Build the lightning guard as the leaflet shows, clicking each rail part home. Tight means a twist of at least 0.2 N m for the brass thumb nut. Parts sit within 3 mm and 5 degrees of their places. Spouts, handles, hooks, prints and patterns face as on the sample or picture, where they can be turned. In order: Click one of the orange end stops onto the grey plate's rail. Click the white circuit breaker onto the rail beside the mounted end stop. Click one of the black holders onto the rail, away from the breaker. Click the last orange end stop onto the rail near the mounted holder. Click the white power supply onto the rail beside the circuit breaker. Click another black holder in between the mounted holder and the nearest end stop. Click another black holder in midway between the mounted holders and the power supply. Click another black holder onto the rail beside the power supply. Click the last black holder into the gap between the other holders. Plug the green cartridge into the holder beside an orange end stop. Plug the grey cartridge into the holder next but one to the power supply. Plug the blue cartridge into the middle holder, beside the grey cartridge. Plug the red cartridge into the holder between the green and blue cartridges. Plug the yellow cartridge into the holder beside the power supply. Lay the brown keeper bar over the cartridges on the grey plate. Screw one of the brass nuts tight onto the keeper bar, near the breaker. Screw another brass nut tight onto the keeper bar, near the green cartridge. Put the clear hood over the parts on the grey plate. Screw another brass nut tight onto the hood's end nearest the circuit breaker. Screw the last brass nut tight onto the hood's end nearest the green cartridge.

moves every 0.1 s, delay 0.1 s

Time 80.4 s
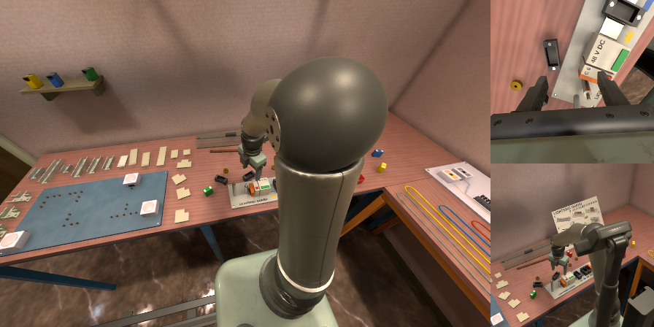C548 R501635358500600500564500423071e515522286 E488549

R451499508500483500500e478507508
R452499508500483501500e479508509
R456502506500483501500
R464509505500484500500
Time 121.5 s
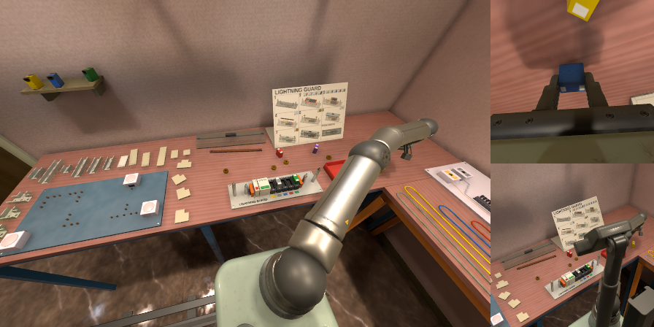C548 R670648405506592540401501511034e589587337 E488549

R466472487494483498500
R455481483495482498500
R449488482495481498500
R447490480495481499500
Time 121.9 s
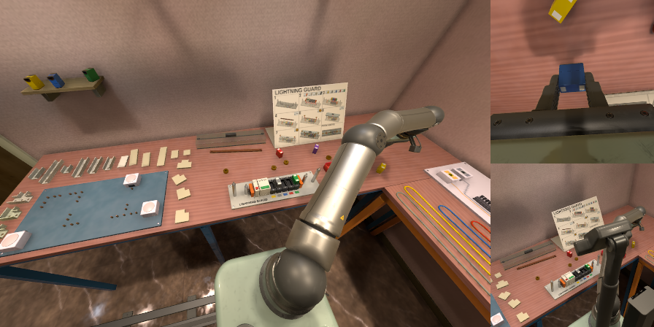C548 R657636399500594534401505486034e576573339 E488549

R447491480495482500500e459467497
R447492480495482500500e460470494
R446492481495481500500e462470490
R447491480496481500500e464470486
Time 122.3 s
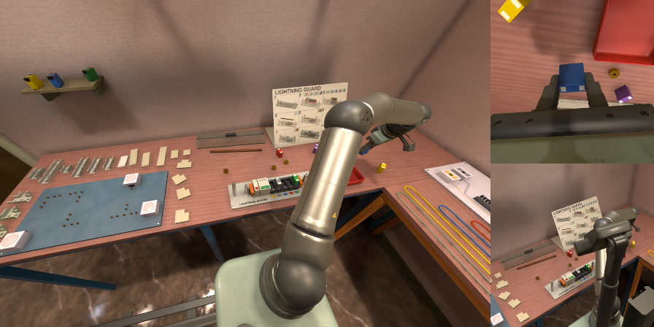C548 R633632390493596527409504459034e558556337 E488549

R447491480497481500500e466471482
R447491480497481501500e469473479
R447491481497481501500e472475476
R447491481497481502500e474476473
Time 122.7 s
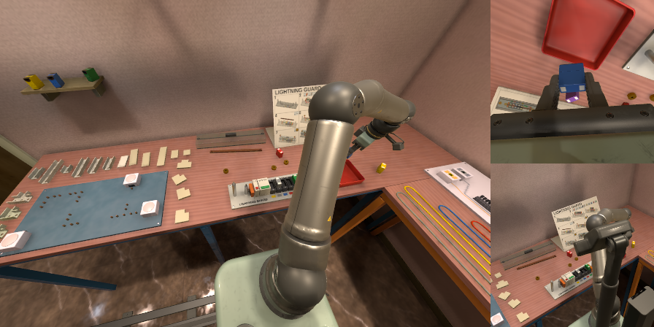C548 R610628381486597519424502435034e542543329 E488549

R447490480498481502500e476476471
R447490480498481502500e479477468
R447491481499481503500e482479466
R447491481499481503500
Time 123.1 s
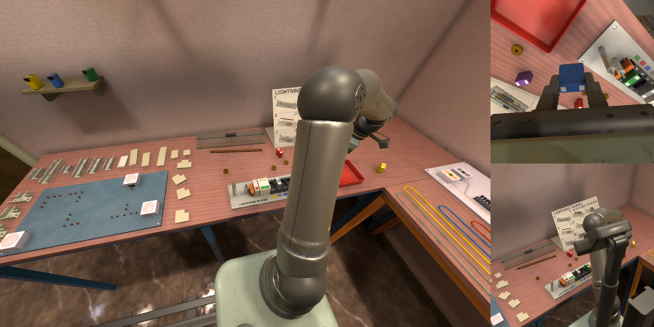C548 R590624374480597513443499418034e532533315 E488549

R447490481499481503500
R447490481500481503500
R448491481500482504500
R449493481500482505500
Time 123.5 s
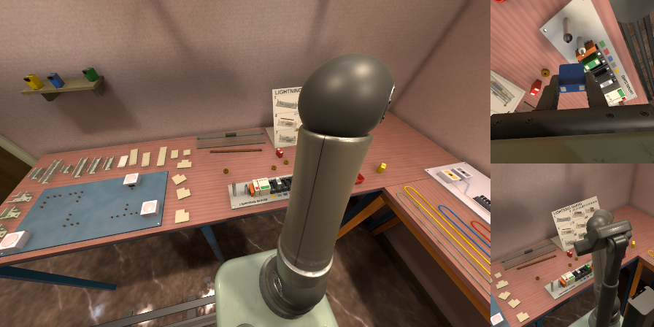C548 R564620364473596504472497404034e528525298 E488549

R455501484501482505500
R463510486501482505500
R474522490501482505500
R484532494502483505500
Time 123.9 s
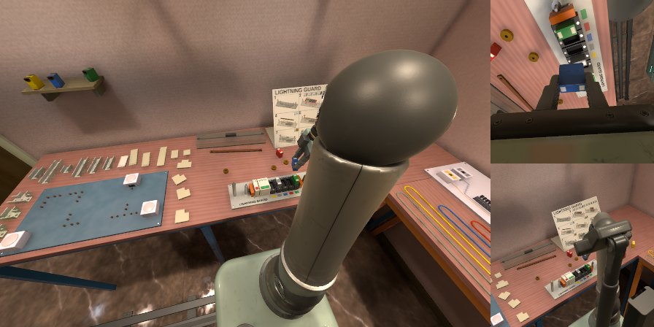C548 R544620356466594497500497400034e528521287 E488549

R492532497501487505500e490509528
R498524499501492503500e492508525
R500513500501496501500
R501504500
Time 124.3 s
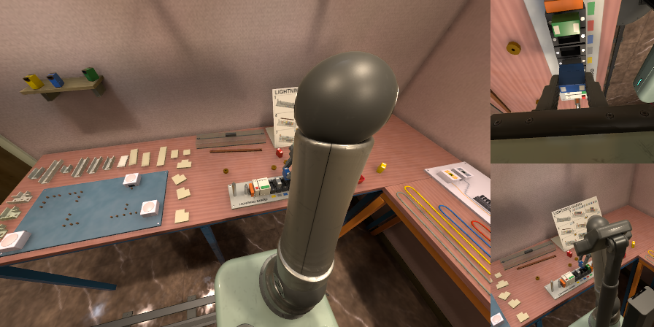C548 R539633354461592491520499402034e525524298 E488549

hold
hold
R499507500
R498514500
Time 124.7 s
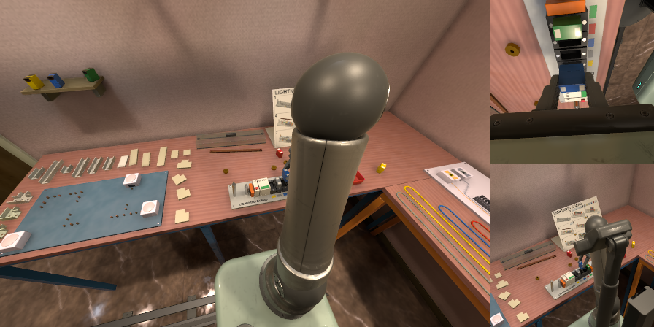C548 R539634355461592491521500402034e525525299 E488549

R499517500
R500516500
R500513500
R500509500
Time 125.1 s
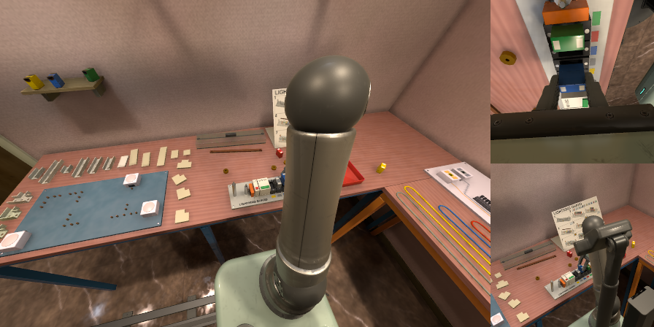C548 R539642354461592491521499402034e524527304 E488549

R500508500
R500509500
R500512500
R499515499
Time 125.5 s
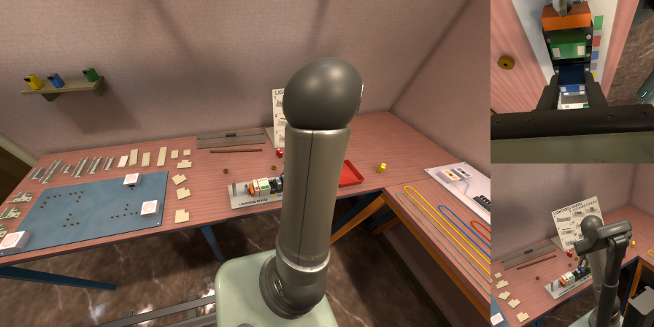C548 R539644355461592491521500402034e524528307 E488549

R498517499
R497517499
hold
hold
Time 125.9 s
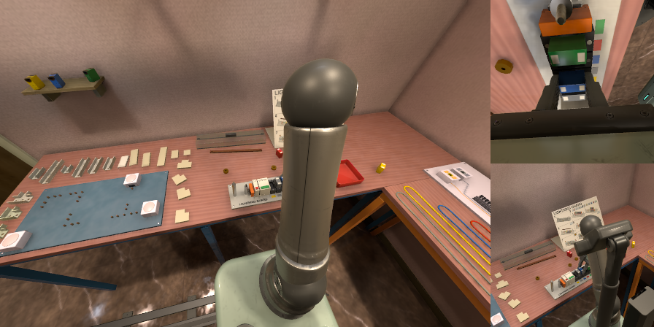C548 R539647355460591492521500402034e524529309 E488549

R498508500
R499503500
R500502500
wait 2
R500500500
R500499500
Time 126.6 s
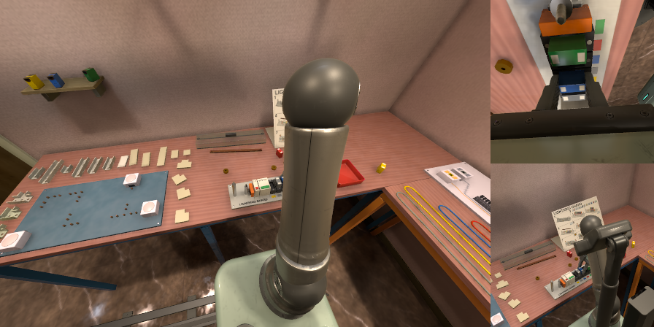C548 R539646354460591492521500402034e524529308 E488549

hold
hold
R500499500500500500511
hold
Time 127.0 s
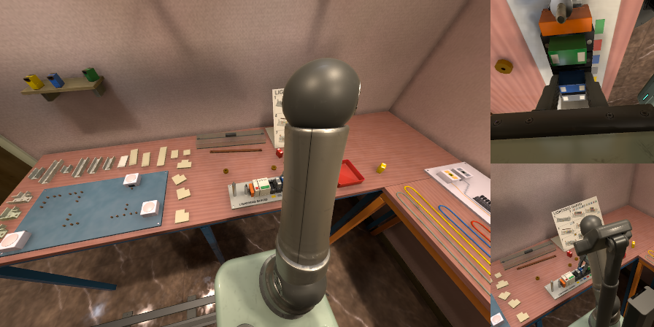C548 R539646354461592492521500402034e524529308 E488549

hold
hold
R500496500
R500488500e498497492
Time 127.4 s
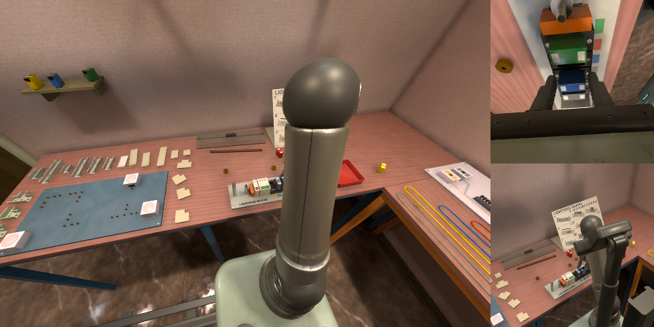C548 R539646354461592492521500402045e524529308 E488549

R501480505500499498500
R501475514502497495500
R503478527503495492500
R503489540504495491500
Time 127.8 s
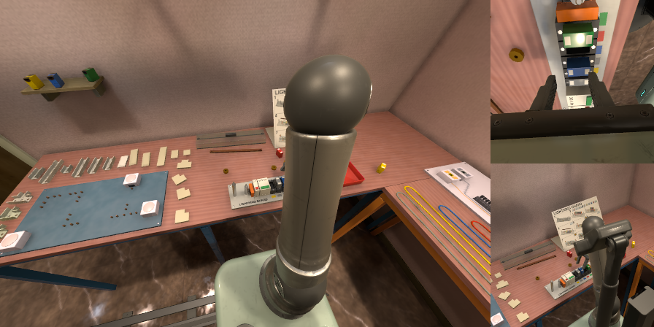C548 R539637359466594493524501403045e523526302 E488549

R502498548504495491506
R503501550504494490500e484517530
R503501550503494490500e483519531
R502501550503494490500e486520530
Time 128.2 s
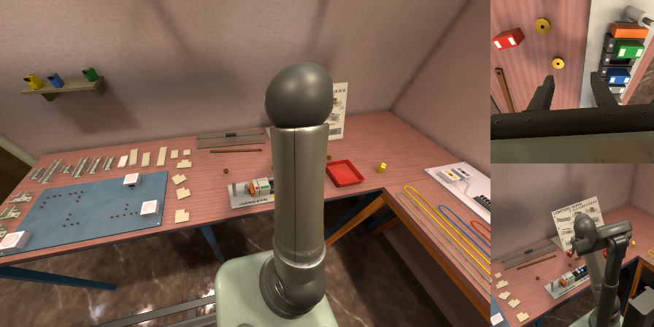C548 R541635379481598495533502406051e518531311 E488549

R503502548504495491500e488521528
R503504546503495491500
R503507538503495491500
R503510525502496493500
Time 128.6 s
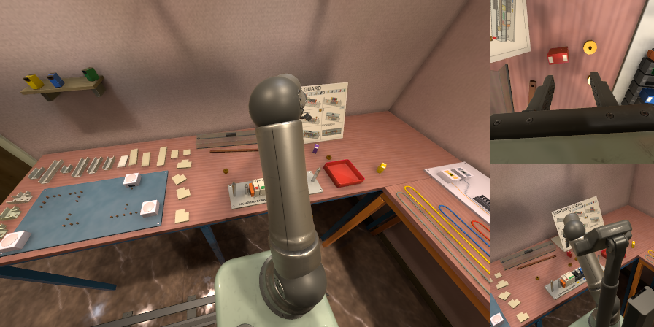C548 R542636400495600498541500409051e512540324 E488549

R502508512502498496500
R501505504501499498500
hold
hold
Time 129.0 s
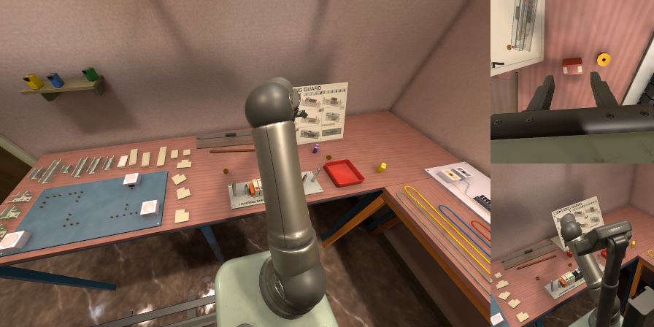C548 R542639405500600500543500410051e510545328 E488549

hold
R500512500
R501524500
R501528500
R500524500e497509509
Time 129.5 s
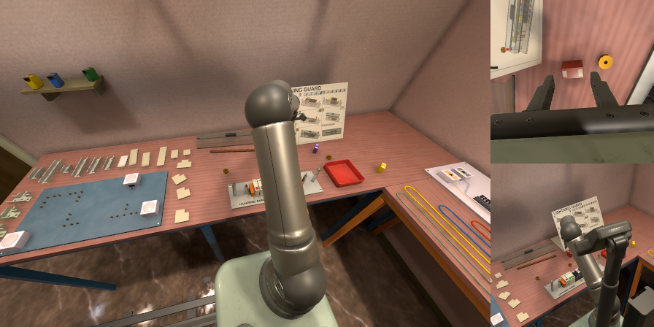C548 R542644405501600500543500410051e510546330 E488549

R500518500e497507507
R500511500e499504504
R500505499e500502502
Re500501500
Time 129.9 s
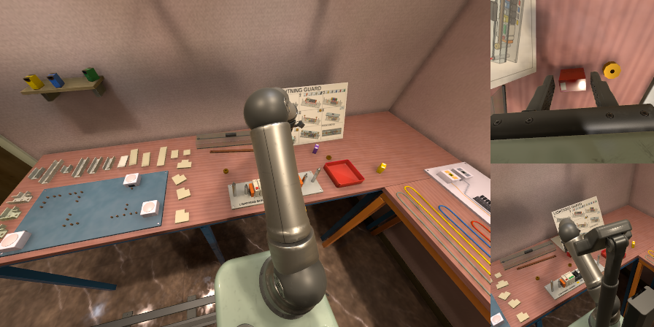C548 R542653405501600500543500410051e509549333 E488549

R500500500
R500499500500500500460
R500500500500500500460
R500500500500500500465
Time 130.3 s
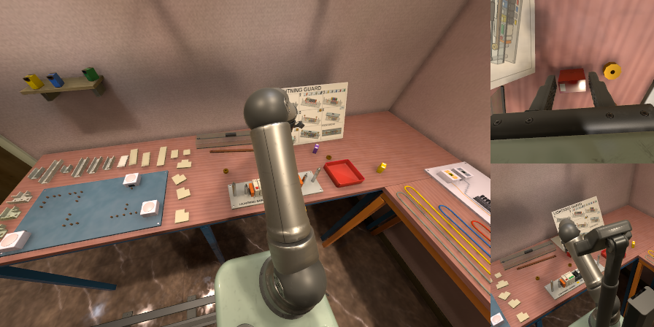C548 R542653405501600500544500410035e509549333 E488549

hold
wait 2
R500490500
R500480496500502500500
R501476479500504500500
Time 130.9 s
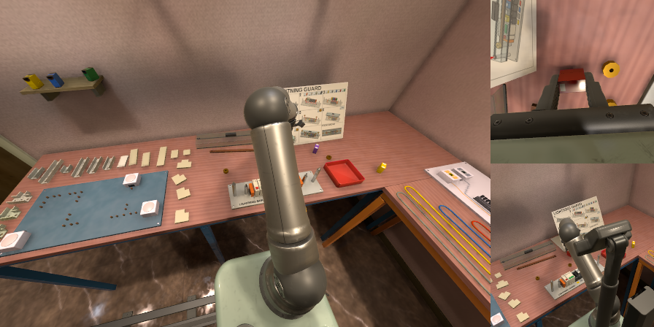C548 R542651405501600500543500410034e510549333 E488549

R503477461500505500500e498472467
R504479451500506500500e499469460
R503482448500507500500e503470457
R503483448500507500500e507472455
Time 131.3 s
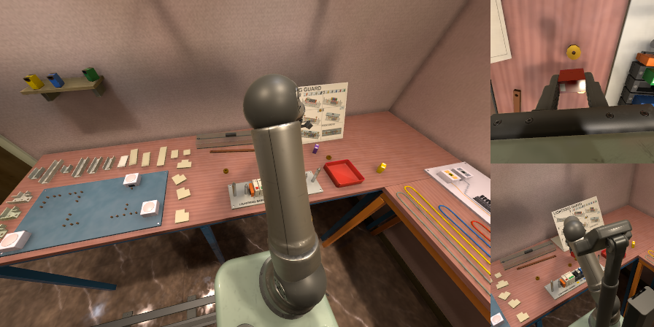C548 R544640388500600501535500406034e510538319 E488549

R504483447499506500500e511474452
R504485448499506500500e516476450
R503488451499506500500
R502496462499505500500
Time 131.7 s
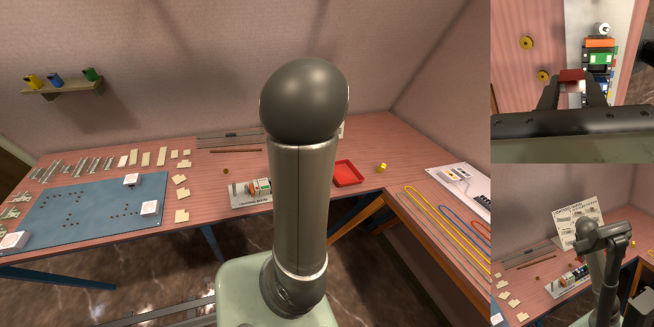C548 R545634365500600501526501403034e515526298 E488549

R502504476499504500500
R501504490
R501501497500501499500
R500500500
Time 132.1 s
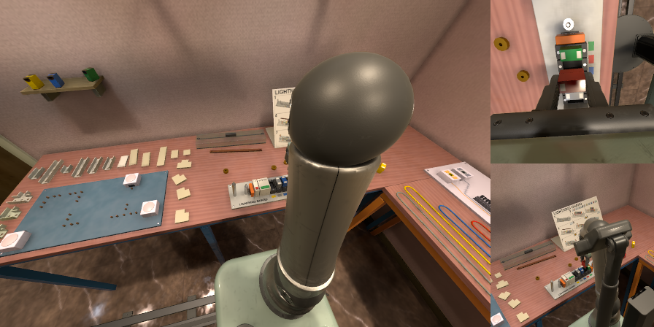C548 R546634356500600500521500402034e521522287 E488549

R500500500500500500500
hold
hold
R500507500
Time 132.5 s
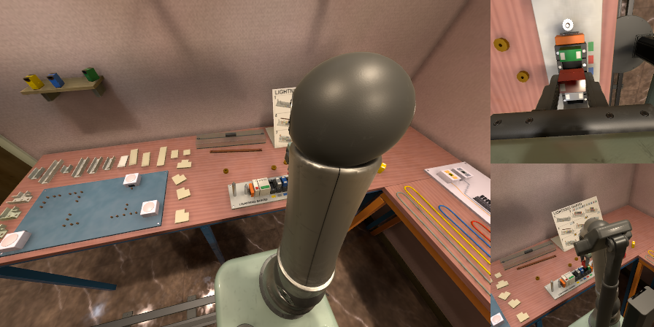C548 R546634356500600500521500402034e521522287 E488549

R500515500
R500518500
R499517500
R500513500
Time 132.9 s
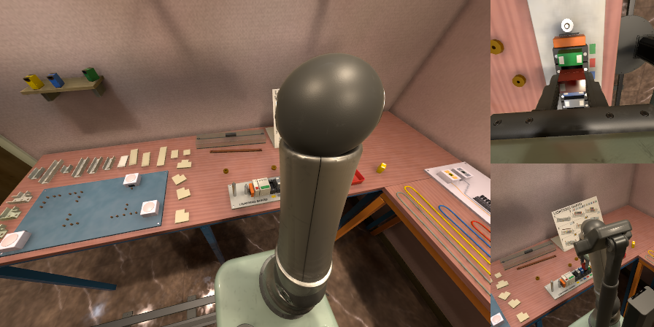C548 R546640356500600500521500402034e518523292 E488549

R500509500
R500508500
R500509500
R500512500
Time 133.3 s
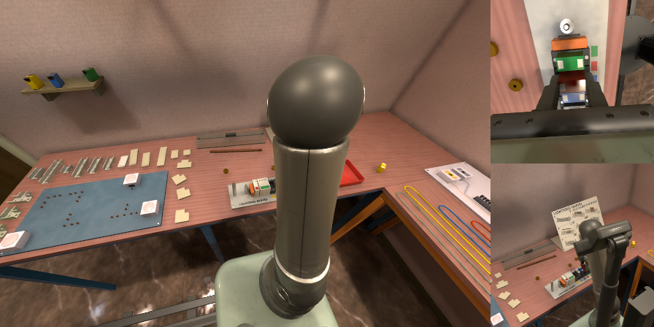C548 R546644356500600500521500402034e517524295 E488549

R500514500
R500516500
R500517500
R500514500
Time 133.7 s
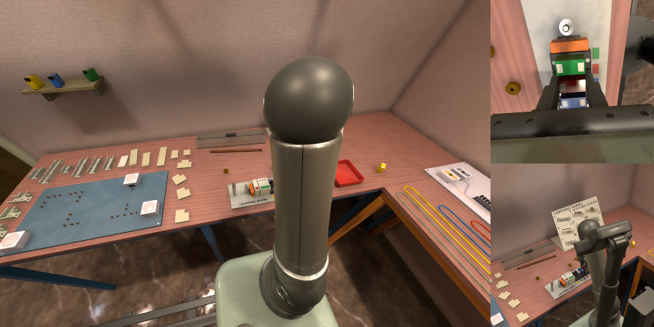C548 R546647356500600500521500402034e516526299 E488549

R500512500e493505509
R499506500
R499500500
R500498500
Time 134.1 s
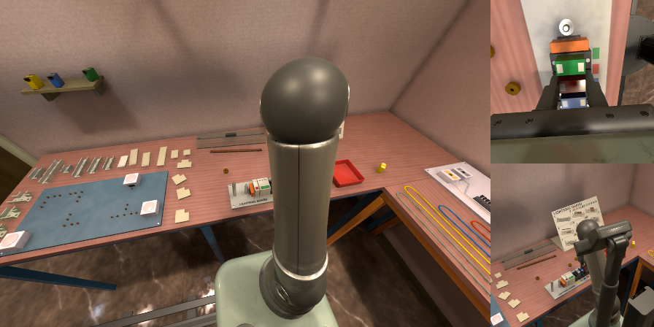C548 R546647356500600500521500402034e515526298 E488549

hold
hold
R500498500500500500511
hold
hold
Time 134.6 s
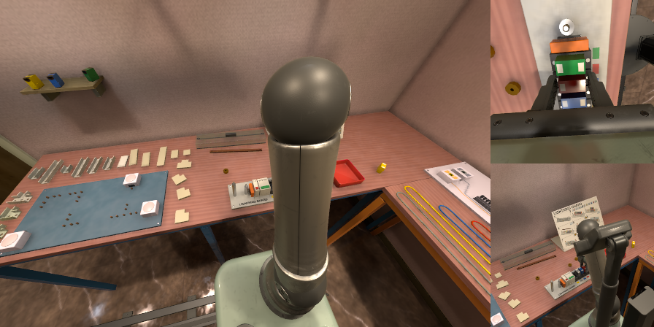C548 R546647356500600500521500402045e515526298 E488549

hold
R500495500
R500485500
R507478501500503500500
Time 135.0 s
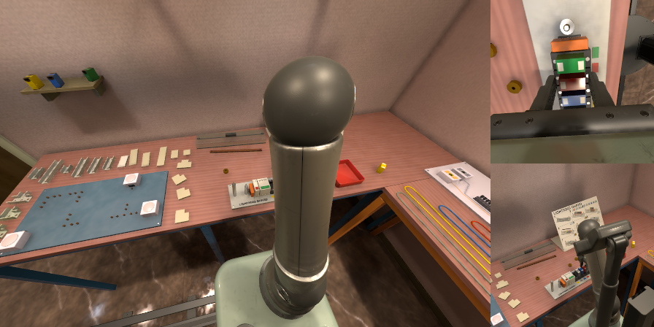C548 R546645356500600500521500402045e516525297 E488549

R520475504500507500500
R534480507500510500500
R546490509500511500500
R552498511500511500506e500512534
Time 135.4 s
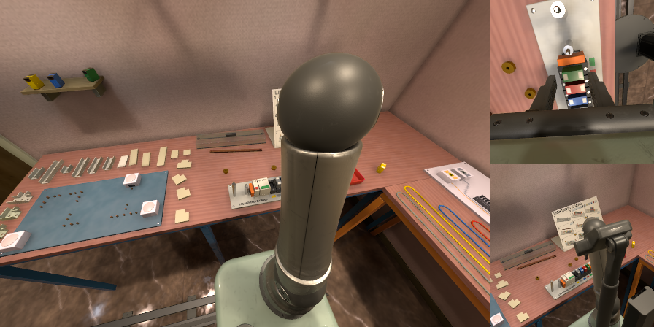C548 R557635358500600501510501401045e519524293 E488549

R554500511500511500500
R554500511500511500500
R554500510500511500500
R554501511500511499500e518519536
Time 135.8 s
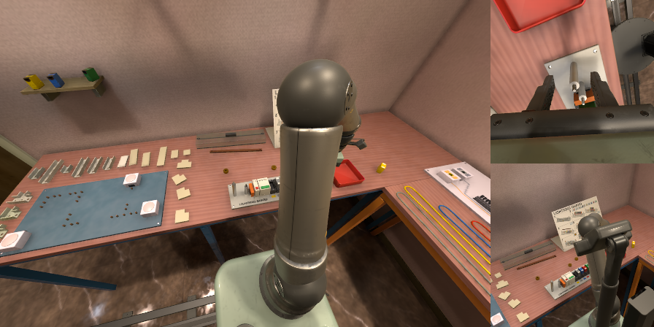C548 R581635363500600500493500400051e522529309 E488549

R554500511500511499500e521521535
R553500511500511500500e526522532
R554500511500511500500e530523528
R554501511501510500500e532524526
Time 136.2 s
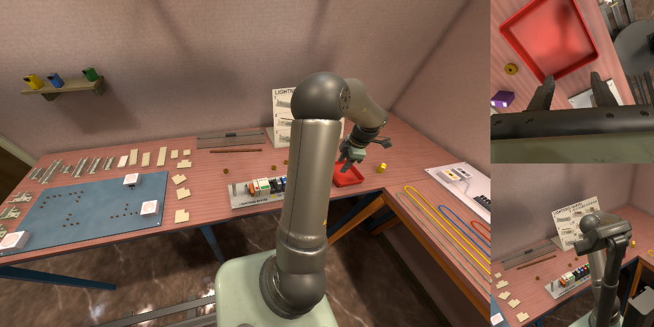C548 R604635368500600500476500403051e532538324 E488549

R554501511501510500500
R553500511500511499500
R553500511500511499500
R554500511501511500500e542532513
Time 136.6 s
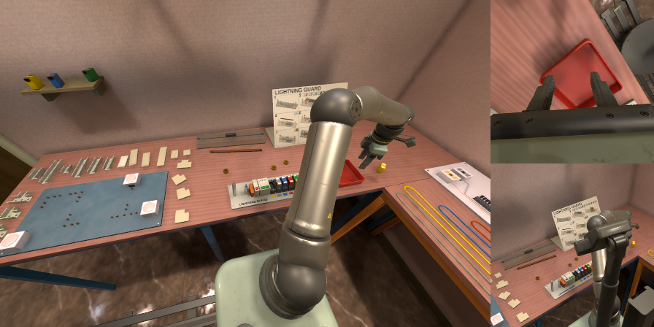C548 R628635373500600499461500408051e548550335 E488549

R555500510501511500500
R553501511500511499500
R551502511500511499500
R542506509501510500500
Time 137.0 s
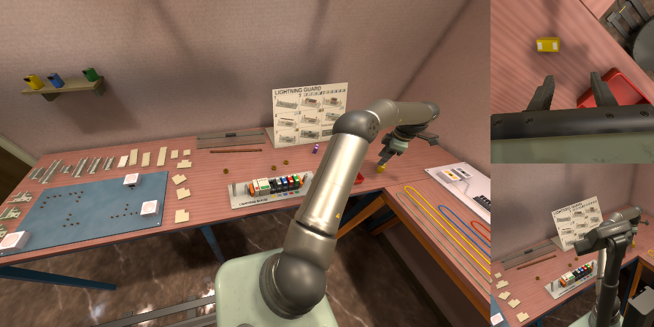C548 R652636378500600499446500416051e568565339 E488549

R529510506501508500500
R515509504501505500500
hold
hold
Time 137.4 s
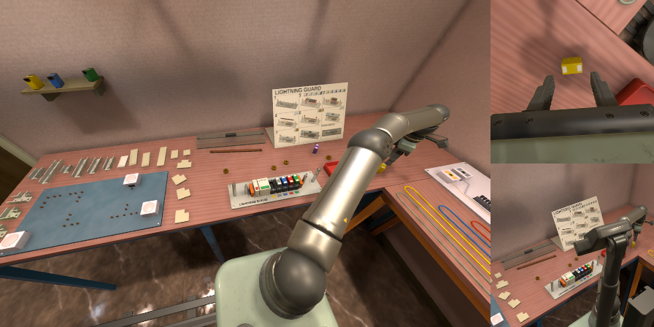C548 R663639380499600500438500422051e583578336 E488549

hold
hold
R500512500500499499500
R500524500499498499500
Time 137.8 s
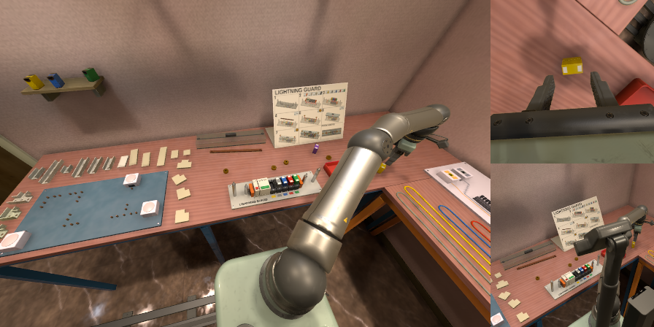C548 R663639380500600500438500422051e583578336 E488549

R500529501e498512507
R501526500e498511506
R500519500e499507504
R500511500e499504502
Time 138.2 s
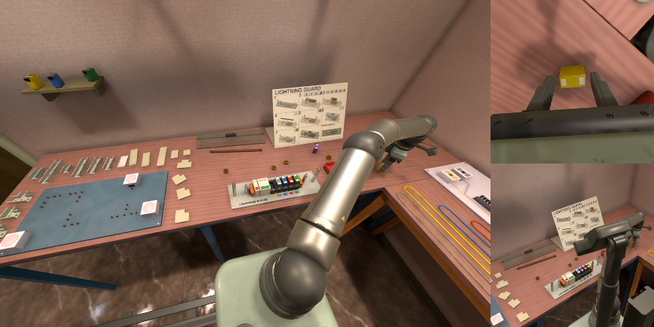C548 R663651380500600499439500421051e583582339 E488549

R500505500
hold
R500500500500500500460
R500499500500500500460
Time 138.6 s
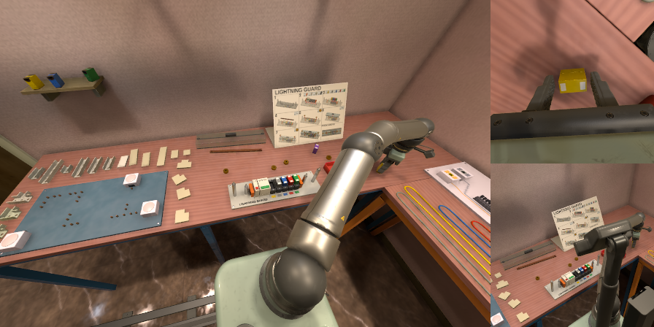C548 R663653380501600499439500421051e583583340 E488549

R500499500500500500460
R500500500500500500490
R500500500500500500490
R500500500500500500490
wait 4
R500491500500499500500
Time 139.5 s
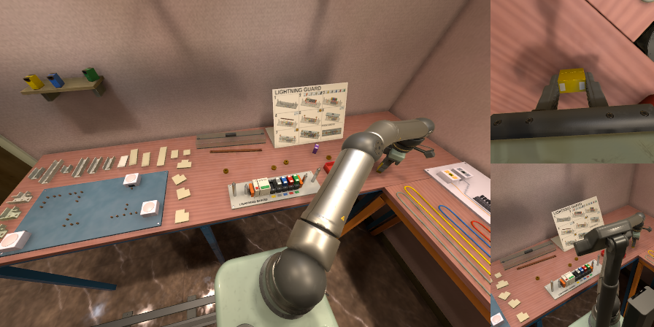C548 R663653380500600499439500421034e583583340 E488549

R497482500500498500500
R482478496500496500500
R465479493500493500500
R455481491500492500500e453458504
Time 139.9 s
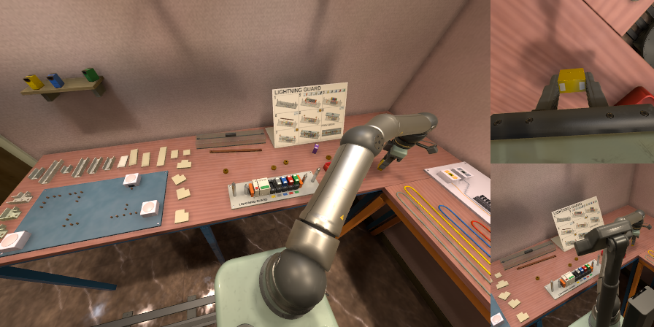C548 R657646379500600500443500418034e579577339 E488549

R452484490500493500500e452462501
R451486490499493500500
R450486489499492500500
R450486490499492500500
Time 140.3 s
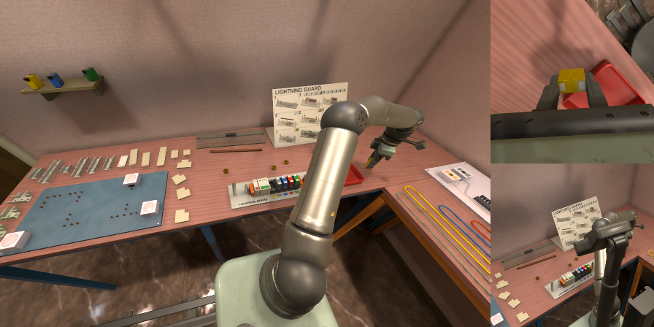C548 R636639375501600500453501412034e558559339 E488549

R451486490499493500500e460470484
R451486490500493501500e462473482
R451486490500493501500
R451486490499493500500
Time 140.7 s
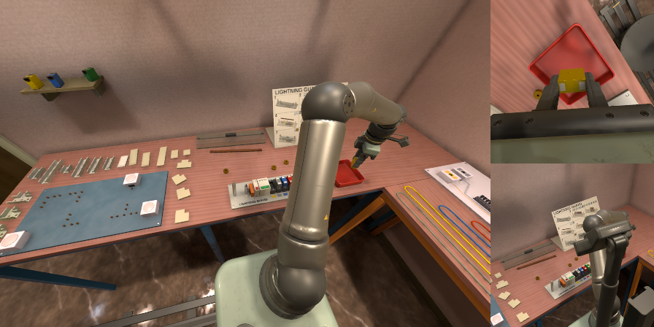C548 R614633370501600500463501407034e540545331 E488549

R451486490499492500500
R451486490500492500500e471477467
R451486490500493500500e473479465
R450487490499493500500e479480462
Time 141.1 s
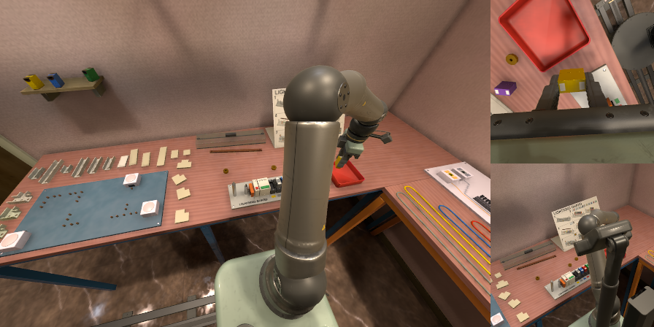C548 R593627366502600501474501403034e527534317 E488549

R451486490499493501500e485481458
R451486490500493501500e492482455
R451486490500492500500e499484453
R451486490499492500500
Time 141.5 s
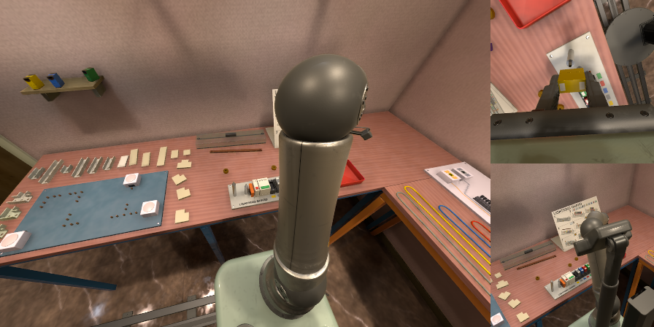C548 R574621362501600500483501401034e520525298 E488549

R451487490499493500500
R451487490500493501500
R450486490500492501500
R450488490499492500500
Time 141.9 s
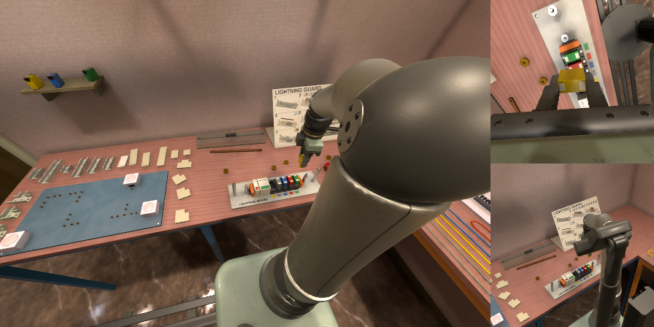C548 R549615356501600500497500400034e530520277 E488549

R451493490499492500500
R457510491500491501500
R467528493500490501500
R480540496500491500500
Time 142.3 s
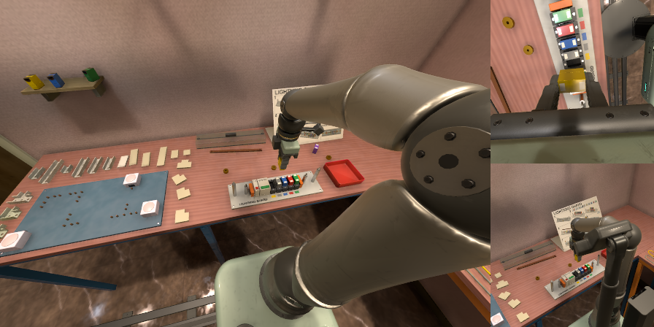C548 R530616352501600500510500401034e541520270 E488549

R493543499500493500500
R500536500500495500500
R501525500500496500500
R501512500
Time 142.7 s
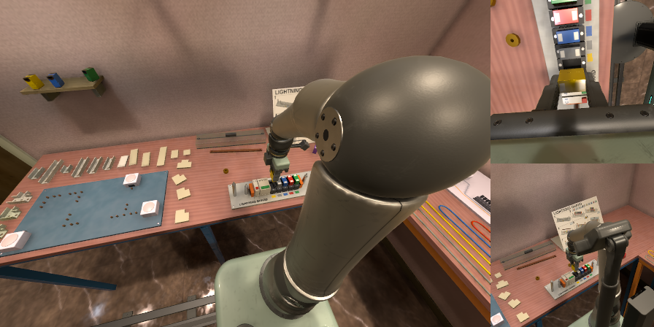C548 R526631351502600500519499402034e526520278 E488549

hold
R500500500
hold
R500501500
R500507500
